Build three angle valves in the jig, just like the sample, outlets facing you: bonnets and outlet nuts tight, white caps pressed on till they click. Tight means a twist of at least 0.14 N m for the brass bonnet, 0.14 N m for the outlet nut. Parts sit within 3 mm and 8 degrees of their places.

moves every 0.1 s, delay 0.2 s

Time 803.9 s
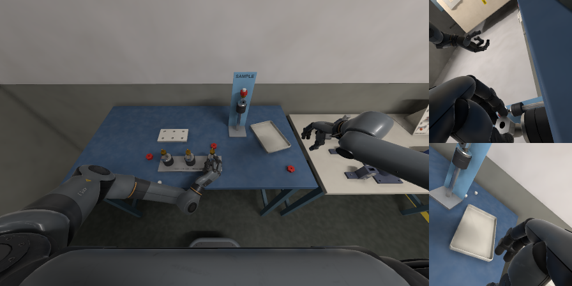C551 R600617347501600500502500600043t516517623i526577624m506576624r487540567e625548238 L495651344500498600408540501023t516473623i525433625m506435625r487460566e412595292 E500552

L499500500499499541500r500500497
L499500500499499550500i500504499m500503499e483473510
L499499500500500551500t500493499i500505499m500504499r500500497
L500499501500501552500t500492498i500506498m500505498r500500497e499481512
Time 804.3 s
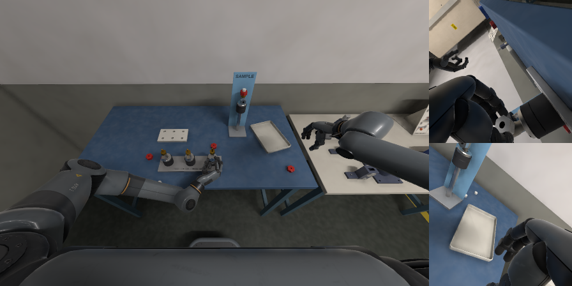C551 R600617347501600500502500600043t516517623i526577624m506576624r487540567e625548238 L495651345499498600400500499021t517472623i525433624m506435624r487460564e408590293 E500552

L501499500499500552500t500490498i499507498m500505498
L501499500499500551500t501488497m500506498r500500497e522486521
L500500499500500552500i499507498
L500500500500499552500t501487497i499509498m500506498r500499497e542491523
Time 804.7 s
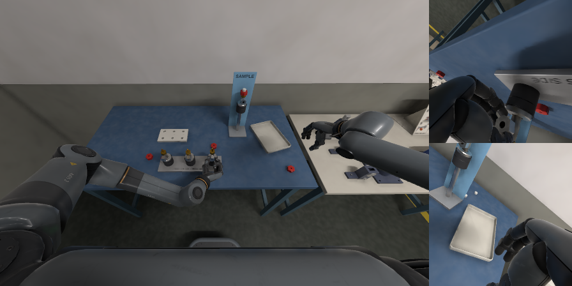C551 R600617347501600500502500600043t516517623i526577624m506576624r487540567e625547238 L495650345501498600429429500020t517471623i525434624m506436624r487460561e407581299 E500552

L500500500500499552500
L501500500500499552500m500506498
L501500499500498552500r500499499
L500499499500498552500
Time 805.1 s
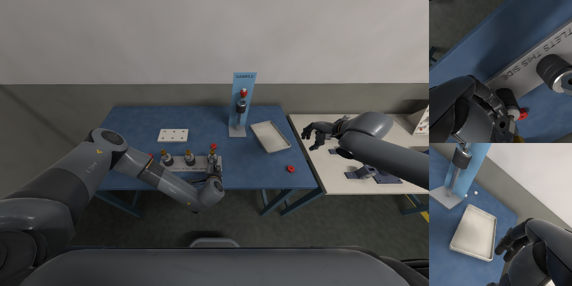C551 R600617347501600500502500600043t516517623i526577624m506576624r487540567e625547238 L495651345503499600500400499019t517471623i525434624m506437624r487459558e424577308 E500552

L500499500500499552500
L501499500500499552500
L501499499501498548500
L501499499501498530500
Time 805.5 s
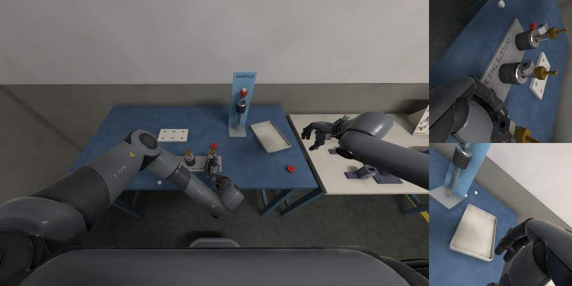C551 R600617347501600500502500600043t516517623i526577624m506576624r487540567e625547238 L495651345503501600571429499019t516471623i525435624m506438624r487458557e446580309 E500552

hold
hold
hold
hold
